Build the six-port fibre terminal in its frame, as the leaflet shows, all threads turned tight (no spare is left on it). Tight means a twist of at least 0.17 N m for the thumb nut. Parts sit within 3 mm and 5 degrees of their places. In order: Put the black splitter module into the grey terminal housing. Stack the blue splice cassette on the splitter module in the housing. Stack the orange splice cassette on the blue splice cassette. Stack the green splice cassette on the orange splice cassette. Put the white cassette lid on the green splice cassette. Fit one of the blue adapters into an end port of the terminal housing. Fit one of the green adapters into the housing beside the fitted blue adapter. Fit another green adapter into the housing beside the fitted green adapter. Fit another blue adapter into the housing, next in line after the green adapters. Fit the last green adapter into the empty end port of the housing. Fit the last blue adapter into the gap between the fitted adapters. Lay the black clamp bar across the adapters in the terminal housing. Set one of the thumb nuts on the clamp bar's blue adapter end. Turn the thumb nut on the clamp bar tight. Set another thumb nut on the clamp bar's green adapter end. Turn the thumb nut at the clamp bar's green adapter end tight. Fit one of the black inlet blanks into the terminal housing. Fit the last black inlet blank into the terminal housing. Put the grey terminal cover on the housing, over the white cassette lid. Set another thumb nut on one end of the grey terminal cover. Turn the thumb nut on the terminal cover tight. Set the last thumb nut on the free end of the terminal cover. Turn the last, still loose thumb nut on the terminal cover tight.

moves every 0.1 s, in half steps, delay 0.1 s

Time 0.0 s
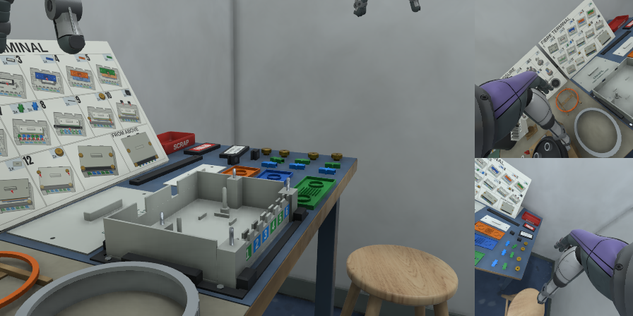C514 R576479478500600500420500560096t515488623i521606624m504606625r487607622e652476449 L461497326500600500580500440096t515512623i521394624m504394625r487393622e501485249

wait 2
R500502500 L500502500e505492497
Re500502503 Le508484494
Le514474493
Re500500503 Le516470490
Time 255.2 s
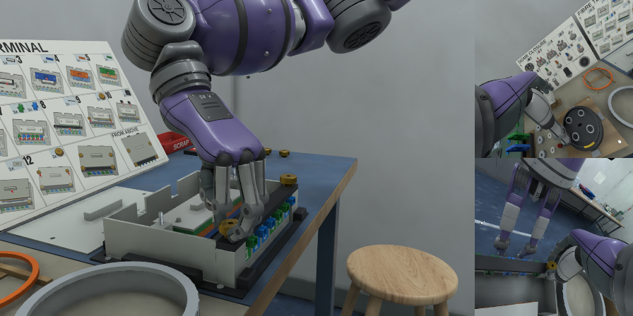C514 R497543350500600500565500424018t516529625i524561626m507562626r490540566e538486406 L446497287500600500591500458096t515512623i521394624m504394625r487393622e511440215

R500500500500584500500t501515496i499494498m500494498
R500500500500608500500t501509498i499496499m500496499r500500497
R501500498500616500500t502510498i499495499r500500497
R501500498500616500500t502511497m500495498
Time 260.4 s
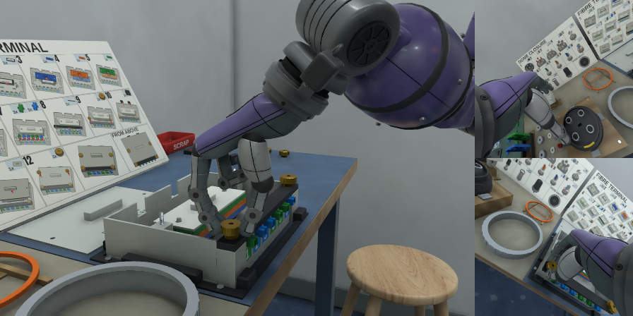C514 R497543350499600499409500542017t514530624i523561625m506563626r490543556e577515387 L446497287500600500591500458096t515512623i521394624m504394625r487393622e511440215

R502502501501454498500t501498500i500502500m500502500e498488556
R502502501501414498500t500497500i500503500m500503500
R502500501500390500500t500496500i500504500m500504500r500498504
R500498500500382500500t500498500i500504500r500497506e477438623
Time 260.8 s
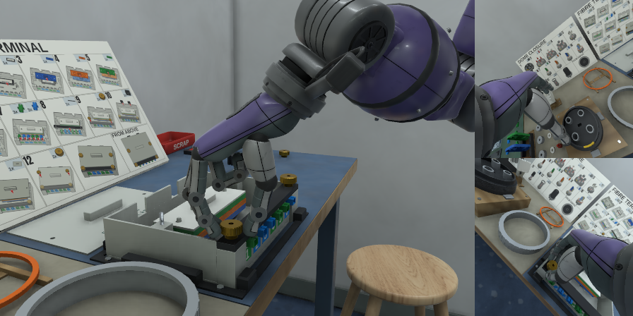C514 R497543350500600501400500506023t515527624i523564625m506566626r490543556e577513395 L446497287500600500591500458096t515512623i521394624m504394625r487393622e511440215

R500500500498380499500r500497507
R499500502498382499500r500499506
R499500502497382497500
R497498503498380499500
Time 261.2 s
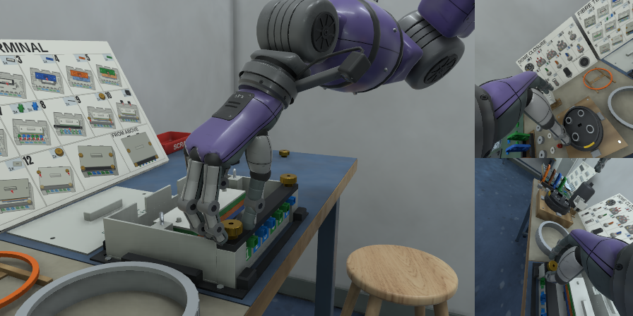C514 R497543350500600501429501430027t515526624i523568625m506568626r490540564e570500416 L446497287500600500591500458096t515512623i521394624m504394625r487393622e511440215

R499498502496384499500r500500501
R498498499496382499500
R498498499498380499500t500505500i500496500m500494499
R498498499500380500500
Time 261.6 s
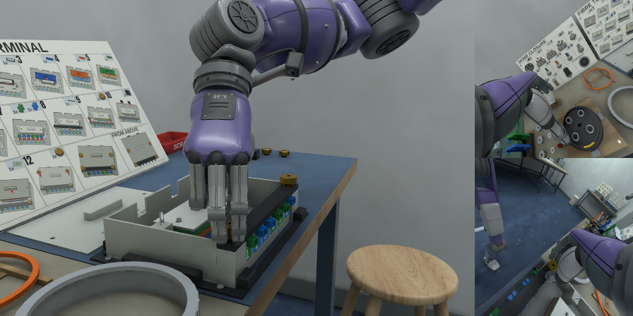C514 R497543350499600500502500400027t515526624i523568625m506568626r490540566e554488420 L446497287500600500591500458096t515512623i521394624m504394625r487393622e511440215

R498498499498392499500t500505500i500496500m500494500
R501498498500418497500t500504500i500496500m500496500
R501498498501454498500t500499500i500496500m500501500
R501500498501498498500i500495500
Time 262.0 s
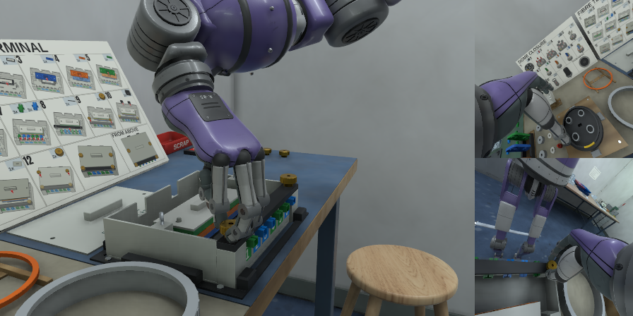C514 R497543350500600500564500423018t516529625i524562625m506562626r490540566e538484409 L446497287500600500591500458096t515512623i521394624m504394625r487393622e511440215

R500500500500544500500t499506498i500500499m500497499
R500500500500584500500t500512497i499499499m500494499r500501498
R500500500500608500500m500495499r500500497
R502500501500616500500t502510498i499497499r500500497
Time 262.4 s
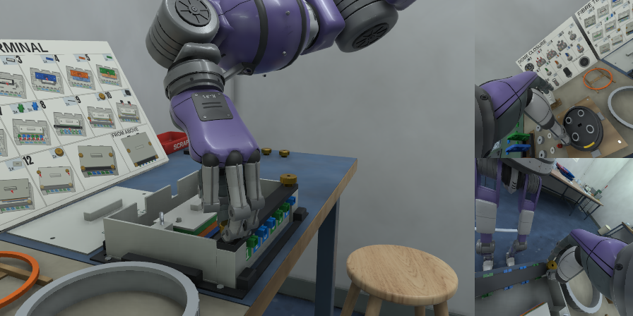C514 R497543350500600500532500405016t514531624i523562625m506562626r490541564e543486413 L446497287500600500591500458096t515512623i521394624m504394625r487393622e511440215

R500500500500620500500t503511498i500496499m500495498r500500497
R501500498499618502500t503512497i499495499m500494497r500500497
R501500498499618502500t503513496i499494498m500493497r500500497
R501500498499618502500r500501497
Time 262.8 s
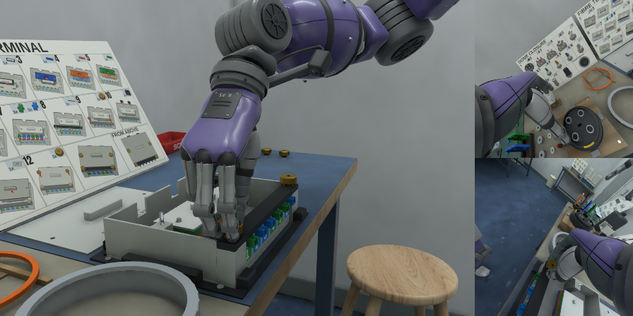C514 R497543351500600501451501413015t514531625i524562625m506562625r490540560e560491421 L446497287500600500591500458096t515512623i521394624m504394625r487393622e512440215

R501500498499618502500r500501497
R500500497502618501500m499493497
R500500497502618501500r500501498
R500500497502618501500
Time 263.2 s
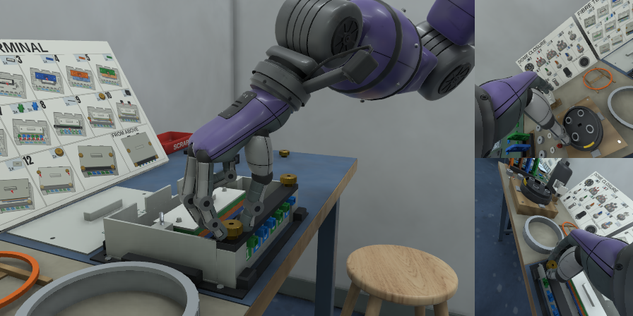C514 R497543351501600500403501476015t514531624i524561625m506561625r490541557e573504412 L446497287500600500591500458096t515512623i521394624m504394625r487393622e511440215

R500498497502608501500t502507498i499497499m500497499
R500498500503586500500t499500500i500500501m501500500r500499501
R500500500503546500500t500499500i500501500m501501500
R500500500503502500500t500499500i500502500m500502500
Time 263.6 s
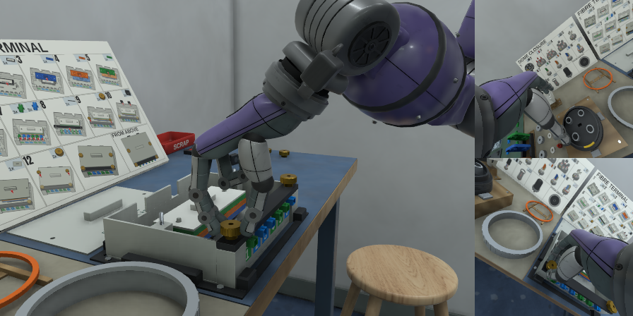C514 R497543350500600499409500542017t513530625i524562626m506562625r490542557e576514390 L446497287500600500591500458096t515512623i521394624m504394625r487393622e511440215

R500500500502454501500t501498500m500502500
R500500500500414500500t501498500i500503500m500503500e500468598
R500500500500392500500t500496500i500503500m500504500
R500500500500382500500t500497500r500500502
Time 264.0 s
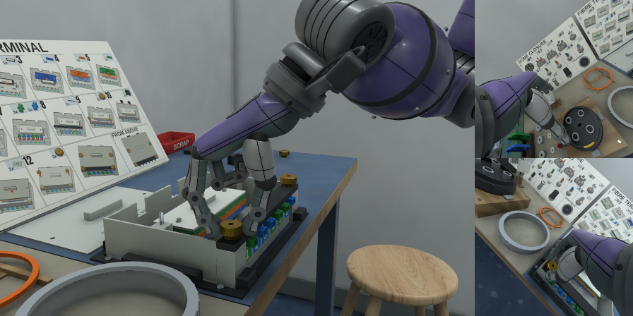C514 R497543350500600500400500506023t514528625i524565625m506565625r490541557e576512397 L446497287500600500591500458096t515512623i521394624m504394625r487393622e511440215

R500500500498380499500r500499505
R502500501498382499500t501500500i500501500r500499506
R500498503498382499500i500501500r500500505
R497498503497382497500r500500504
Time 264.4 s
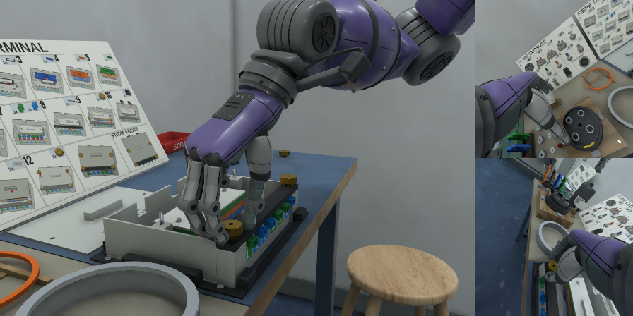C514 R497543350500600501428501431027t515525625i524567625m506568625r490540563e569499417 L446497287500600500591500458096t515512623i521394624m504394625r487393622e511440215

R496498502497380497500
R497498500497382497500
R498496499497380500500t500506500i500496500m500495500
R500498497498382499500
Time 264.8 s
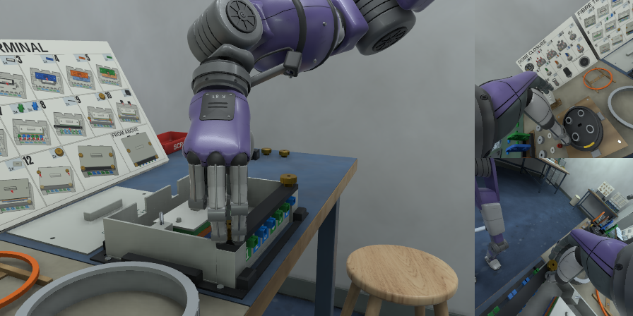C514 R497543351500600501502501400027t515526625i524567625m506568625r490540566e552487420 L446497287500600500591500458096t515512623i521394624m504394625r487393622e511440215

R500498497498392499500t500506500i500495500m500494500
R500498497500414497500t500505500i500495500m500499500
R500498500500446500500t500500499i500495500
R501498498500474500500t499504499i500499500m500497499
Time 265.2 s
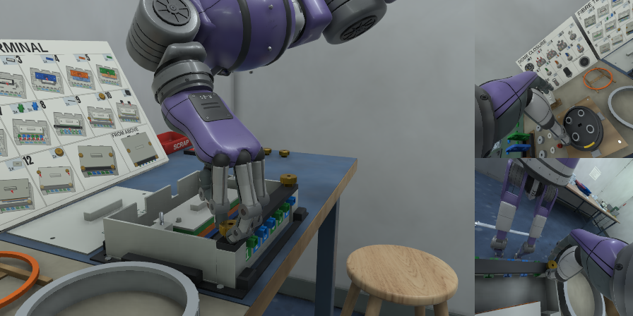C514 R497543350500600500564500423017t516530625i524562626m506563626r490540566e538483409 L446497287500600500591500458096t515512623i521394624m504394625r487393622e511440215

Rt500509497i499498499m500494498r500500499
Rt500512497i499497499r500500497
Ri499497499
Rr500500497
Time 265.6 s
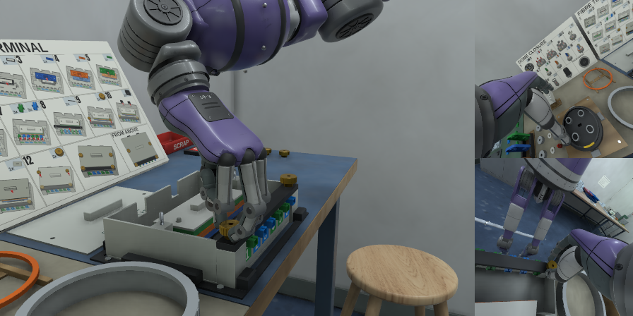C514 R497543351500600500569500428016t516531625i524561626m506562626r490540564e536482407 L446497287500600500591500458096t515512623i521394624m504394625r487393622e511440215

R500500500500502500500i499496499m500495498r500500497
R500500500500516500500t500513497m500494498
R501500498500536500500t500513496i500495498r500500497
R500500500500570500500
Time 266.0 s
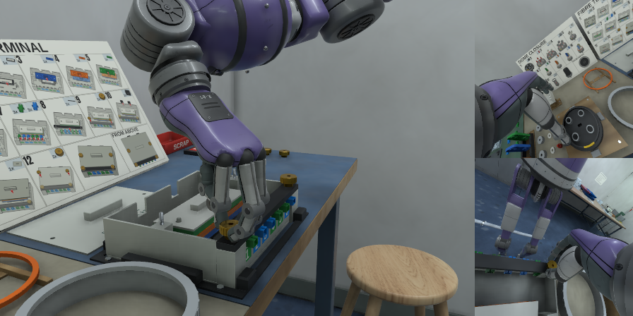C514 R497543350500600500564500423015t516531625i523561625m507562626r490540560e536482408 L446497287500600500591500458096t515512623i521394624m504394625r487393622e511440215

R500500500500598500500t500514496r500501497e570518560
R500500500500616500500m499493497
R500500500500618500500
R500500500500614500500t501514496r500501499
